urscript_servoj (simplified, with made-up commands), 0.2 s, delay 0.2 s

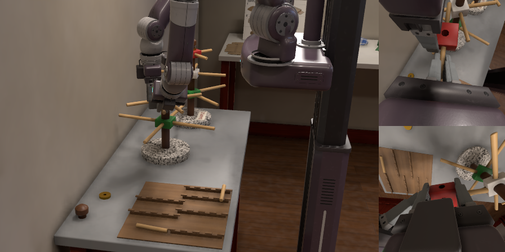R joints -44 52 12 75 -1 42 26, 413 147 260, 0 -2 -100, 32 -95 1, 57. L joints 34 22 54 99 79 48 -6, 368 200 264, 33 -65 -68, -94 -32 -15, 11. Torso joints 872. Base. Camera 70 1538 763, 15 -91 -38, -99 -17 1
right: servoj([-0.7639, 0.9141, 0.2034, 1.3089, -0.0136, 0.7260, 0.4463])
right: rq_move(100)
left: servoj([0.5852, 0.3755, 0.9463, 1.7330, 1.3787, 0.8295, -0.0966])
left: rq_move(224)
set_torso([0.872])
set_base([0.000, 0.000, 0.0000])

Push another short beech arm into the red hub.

right: servoj([-0.7672, 0.9145, 0.2033, 1.3074, 0.0005, 0.7209, 0.4456])
right: rq_move(127)
left: servoj([0.5877, 0.3856, 0.9278, 1.7285, 1.3419, 0.8315, -0.0726])
left: rq_move(164)
